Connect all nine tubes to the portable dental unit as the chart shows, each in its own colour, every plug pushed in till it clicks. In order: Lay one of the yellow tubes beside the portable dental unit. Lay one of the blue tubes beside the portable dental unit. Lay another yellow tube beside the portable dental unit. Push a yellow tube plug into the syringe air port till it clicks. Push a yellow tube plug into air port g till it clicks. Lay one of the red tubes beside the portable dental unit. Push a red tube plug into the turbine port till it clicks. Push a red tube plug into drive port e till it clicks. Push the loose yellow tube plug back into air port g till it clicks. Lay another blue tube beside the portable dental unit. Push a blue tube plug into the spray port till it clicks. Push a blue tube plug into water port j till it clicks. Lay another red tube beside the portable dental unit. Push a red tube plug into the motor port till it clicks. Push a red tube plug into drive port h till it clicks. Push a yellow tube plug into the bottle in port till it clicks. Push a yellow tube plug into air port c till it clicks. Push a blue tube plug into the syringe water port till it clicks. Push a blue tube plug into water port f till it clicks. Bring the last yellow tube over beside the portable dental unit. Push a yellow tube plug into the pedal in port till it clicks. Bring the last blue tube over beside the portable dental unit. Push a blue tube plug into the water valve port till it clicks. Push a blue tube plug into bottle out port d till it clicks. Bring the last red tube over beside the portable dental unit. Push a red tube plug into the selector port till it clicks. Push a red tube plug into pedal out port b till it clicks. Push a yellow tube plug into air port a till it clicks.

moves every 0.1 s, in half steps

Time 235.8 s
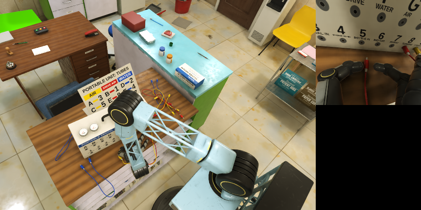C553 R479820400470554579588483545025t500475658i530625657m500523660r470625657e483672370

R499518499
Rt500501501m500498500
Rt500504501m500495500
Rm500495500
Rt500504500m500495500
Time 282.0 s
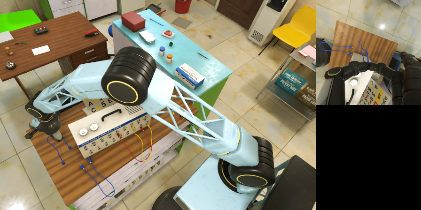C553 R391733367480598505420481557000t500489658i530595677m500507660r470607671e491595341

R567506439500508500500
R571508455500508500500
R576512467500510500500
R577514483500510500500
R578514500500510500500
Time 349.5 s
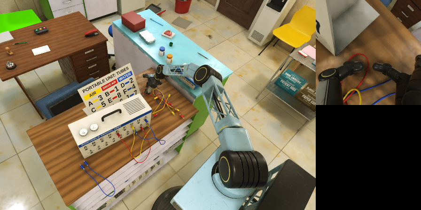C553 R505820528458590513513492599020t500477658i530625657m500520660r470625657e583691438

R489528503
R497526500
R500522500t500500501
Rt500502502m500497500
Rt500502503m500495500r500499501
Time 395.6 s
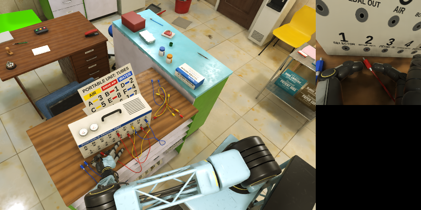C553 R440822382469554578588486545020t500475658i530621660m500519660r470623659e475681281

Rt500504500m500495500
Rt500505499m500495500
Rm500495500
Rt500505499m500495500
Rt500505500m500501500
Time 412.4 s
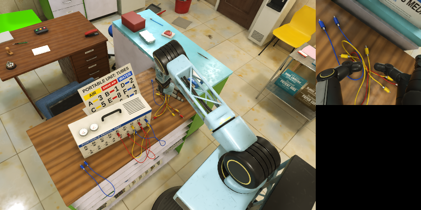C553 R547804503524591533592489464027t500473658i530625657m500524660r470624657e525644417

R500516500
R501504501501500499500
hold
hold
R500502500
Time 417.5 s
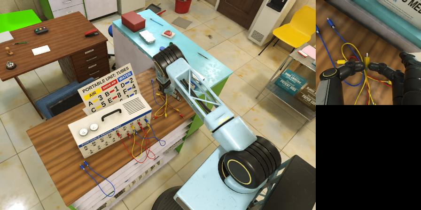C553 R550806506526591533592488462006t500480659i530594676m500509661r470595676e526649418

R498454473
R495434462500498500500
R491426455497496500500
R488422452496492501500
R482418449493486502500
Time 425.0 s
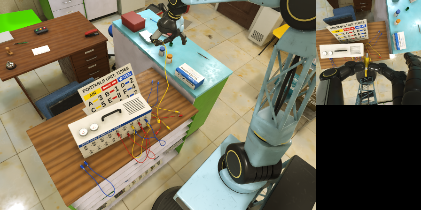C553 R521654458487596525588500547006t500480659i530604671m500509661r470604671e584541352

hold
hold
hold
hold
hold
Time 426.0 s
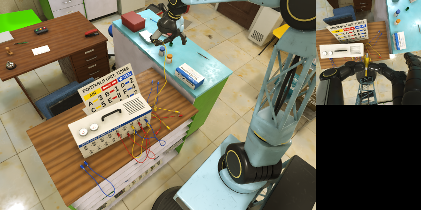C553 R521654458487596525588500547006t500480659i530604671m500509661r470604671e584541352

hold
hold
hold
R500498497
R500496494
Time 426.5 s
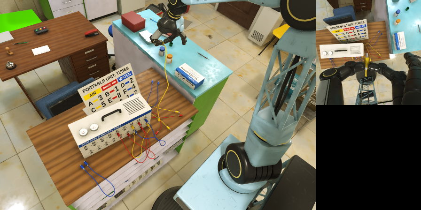C553 R521654458487596525588500547006t500480659i530604671m500509661r470604671e584541351

R498494487
R497492480
R495488473
R491486469
R485488464497498500500
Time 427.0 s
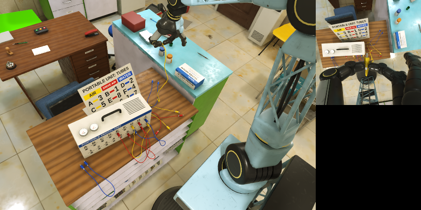C553 R519651451487596524588500547006t500480659i530604671m500509661r470604671e584539346

R479488461
R471488458
R465488453
R461486448500498500500
R455486446
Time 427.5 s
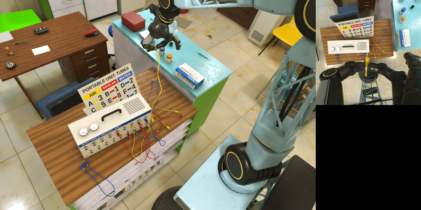C553 R510648439487596524587500549006t500480659i530604671m500509661r470604671e584538338

R447488443499498499500
R439490439
R432492438499498499500
R428492436t500504498i500500501m500494496r500499501
R421494438499498501500i500497502m500493496r500497502
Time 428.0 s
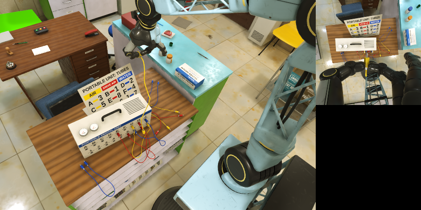C553 R492645421487596523587499550006t500480659i530605671m500509661r470604671e581537334

R415498441499496501500t500505497i500494503m500492495r500494503e485504516
R414502445i500493503m500493496r500493503
R413504449497498500500t500504498i500495503m500494497r500495503
R410506452i500499501m500495497r500499501
R410508455500498500500i500503499r500503499
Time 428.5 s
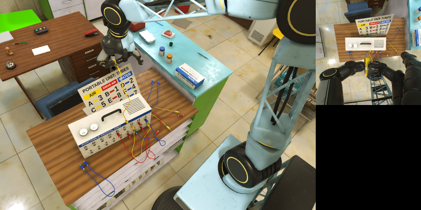C553 R468646407487597522586500551006t500480659i530598675m500509661r470598675e574539341

R414510459500496500500i500505497r500505497
R416510463i500505497r500505497
R417514470
R417516473499498501500i500503499r500503499e447526538
R422520477m500494497e448528536
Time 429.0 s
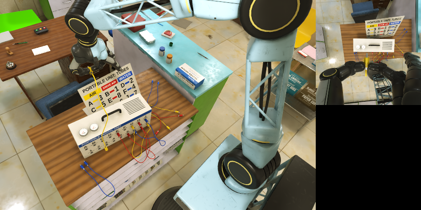C553 R445649398487597521585500553006t500480659i530604672m500509661r470604672e559545350

R428524483m500495497e447528532
R435528487500498500500i500499500m500494497r500499500
R439530491
R443534495500498503500i500499500m500495497r500499500
R450536500500498503500m500494497
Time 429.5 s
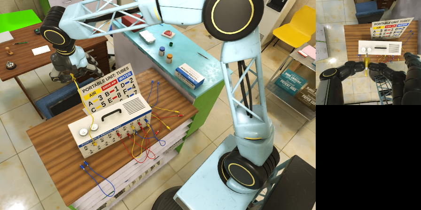C553 R428658396487597520584500554006t500480659i530603672m500509661r470603672e544554357

R460536504i500498501m500493496r500499501
R466536503t500505498i500496502r500496502
R470534505t500504498i500495503r500494503
R476532505i500498501m500495497r500498501
R480530506i500502499r500502499
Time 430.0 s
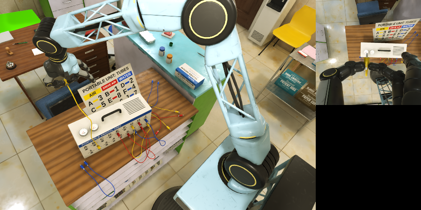C553 R419667397487597520584500554006t500480659i530599674m500509661r470599674e535560361

R486528506500498500500i500504498r500504498
R492526503i500504498r500504498e488514513
R494522503e493510510
R499518501e494506506
R500514500e497504503
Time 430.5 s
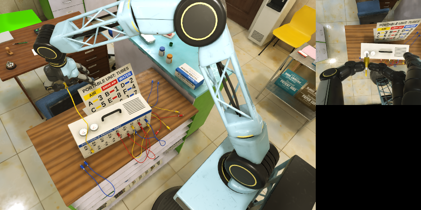C553 R417674398487597520583500555006t500480659i530603672m500509661r470603672e531564364

R500510500501500501500e499504501
R500508500e499502501
hold
hold
hold
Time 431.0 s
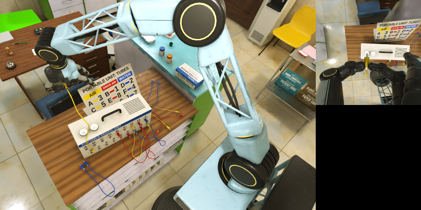C553 R417675398487597521583500555006t500480659i530603672m500509661r470603672e531564364

hold
hold
hold
hold
hold
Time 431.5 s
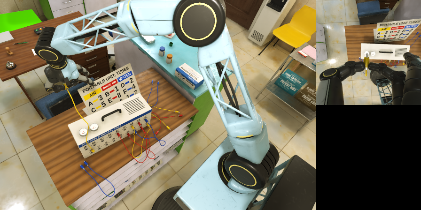C553 R417675398487597521583500555006t500480659i530603672m500509661r470603672e531564364

hold
hold
R503502500
R513512493
R525524485
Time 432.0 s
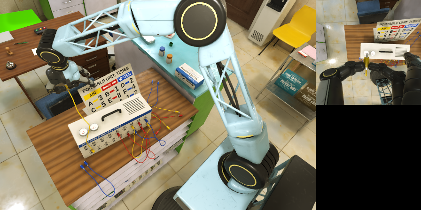C553 R419677397487597521583500555006t500480659i530603672m500509661r470603672e531564364

R532530481
R535532481501500499500
R534534480
R532534478
R533534471501500499500
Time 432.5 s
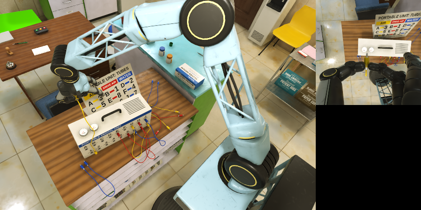C553 R428687391487597522584499555006t500480659i530603672m500509661r470603672e534561361

R536538463
R540546447501500499500e502490480
R544552434e498490473
R547558428503500497500e491492466
R545564430i500501499m500494497r500501499e484496465
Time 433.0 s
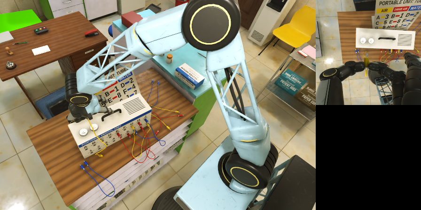C553 R439701375488596524584497555006t500480659i530604672m500509661r470603672e533558354

R543572436503500497500i500499501r500499501e475504468
R539574443e467510468
R529564458501500499500i500498501m500494496r500498501e464510465
R519552471t500505497i500496502m500493496r500496502e462510455
R515546476501500499500i500495502m500492495r500495502e462510444
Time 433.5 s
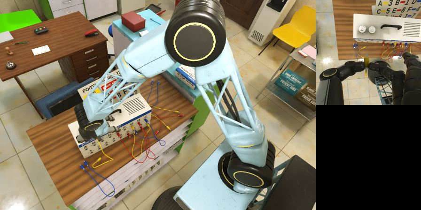C553 R447719363489596525584495555006t500480659i530601673m500509661r470601673e525560343

R515546478t500506497i500495502m500491495r500495503e462512438
R515548478503500500500t500507496i500495502m500490494r500496502e459516436
R515552478r500497502e456522433
R517556480503500500500e455528432
R517566483504498499500i500499501r500498501e446538429
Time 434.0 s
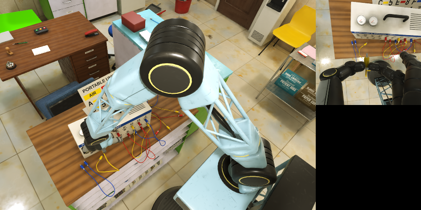C553 R451734357490596526584494555006t500480659i530595676m500509661r470596676e513565326

R518582487e432554423
R518596498503500497500e425570422
R516600510504500499500e424584432
R513600521e428590448
R512598531503500500500
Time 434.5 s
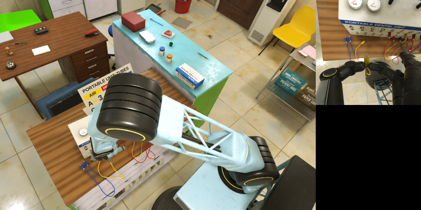C553 R455760359491595528583491555006t500480659i530595676m500509661r470594677e494585310

R511598538504500499500
R509598539
R509598539503500500500
R509594545503500500500
R509594545503500500500e459596522
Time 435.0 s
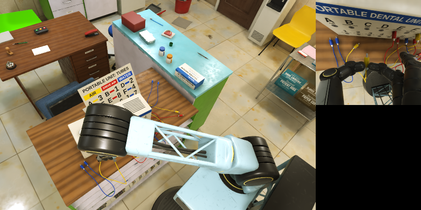C553 R457787371493595531583488554006t500480659i530595676m500509661r470594677e479611311

R506598542503500500500e464600526
R503600534e468604519
R499600524e473604516
R496594516e480592515
R496582513e486582512
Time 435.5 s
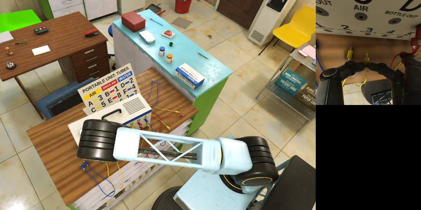C553 R457814378494594532583487554006t500480659i530595676m500509661r470594677e471638317

R497564509e490566507
R500544503e494546503
R500526500e497528500
R500514500t500507497i500499500m500491495e499516501
Rm500490495e500508503
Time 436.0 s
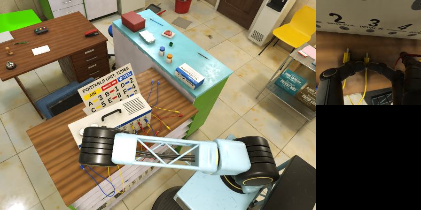C553 R456822379494594533583486554006t500480659i530595676m500509661r470597675e469649317

R503510500t500507496
hold
Rm500489494
hold
hold
hold
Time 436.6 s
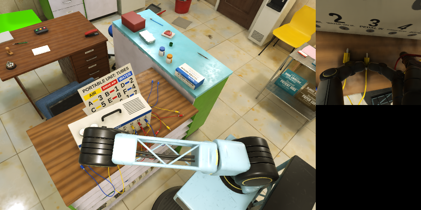C553 R456822379494594533583486554006t500480658i530595676m500509661r470597675e469649317

hold
Ri500501500m500490495r500499500
Rt500503498i500511494m500498497r500506497
Rt500498500i500520489m500508499r500511494
Rt500495500i500522486m500513500r500518489
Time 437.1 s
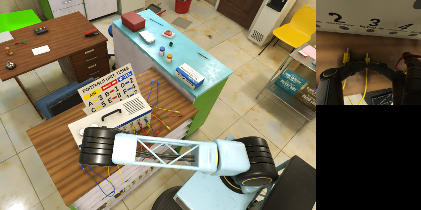C553 R456822379494594533583487554007t500480658i530605671m500511659r470603672e469649317

Rt500494501i500521485m500513501r500515490
Rt500494501i500512490r500518487
Rt500495501i500506495m500503500r500511491
hold
R500494500t500496502i500502498m500499500
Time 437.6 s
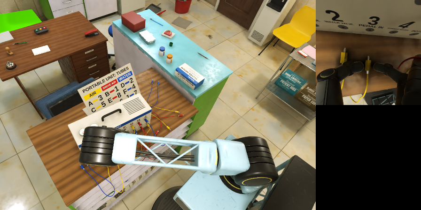C553 R457823379493594532583488554024t500476657i530624658m500523660r470624657e469650317

R501476499504498501500i500501499e501480487
R503466497509498505500t500499501e501482459
R504472493516498510500t500502500i500502498e501504409
R505484489523496514500t500502499e505536371
R504488490527496515500e511556358
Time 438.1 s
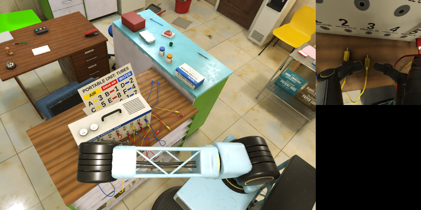C553 R457817378486590541583488555025t500474658i530623658m500523660r470625657e470650302

R505488491529496516500
R508488491530494518500e534580349
R507488490533494518500e545590352
R505488491533496518500e555594359
R505488491531496516500e560592377
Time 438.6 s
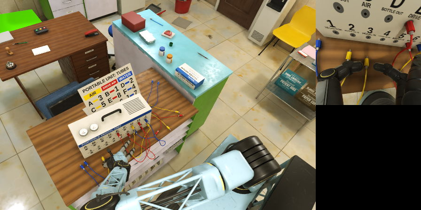C553 R459814376471573562582486555024t500475658i530623659m500523660r470625657e478669266

R507492493526496514500e556578401
R504496496519498510500e550568426
R501498499510500507500
R501498499506500503500
hold
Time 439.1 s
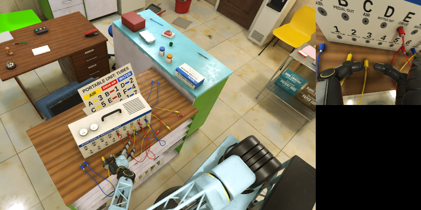C553 R459812375465561571583484554024t500475658i530623659m500523660r470625657e488682251

hold
hold
hold
hold
Re492492511
